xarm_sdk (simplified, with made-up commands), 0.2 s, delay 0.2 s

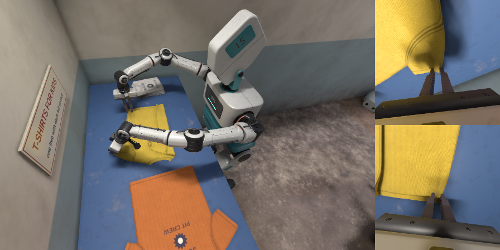R 597 -273 14, 0 0 -100, 100 -7 0, 18. L 720 20 18, 41 -27 -87, 54 84 -1, 18. Base. Camera 564 619 858, -27 -60 -76, -94 33 8
right.set_servo_cartesian([597.1, -272.5, 14.2, 180.0, 0.0, 86.0])
right.set_gripper_position(118)
left.set_servo_cartesian([719.6, 20.3, 18.0, -179.3, 29.1, 147.8])
left.set_gripper_position(121)
base.move(0.0, 0.0, 0.0)

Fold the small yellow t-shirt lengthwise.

right.set_servo_cartesian([591.8, -272.6, 9.4, 180.1, -0.2, 86.0])
right.set_gripper_position(65)
left.set_servo_cartesian([717.3, 17.0, 12.6, -179.5, 29.1, 147.8])
left.set_gripper_position(57)
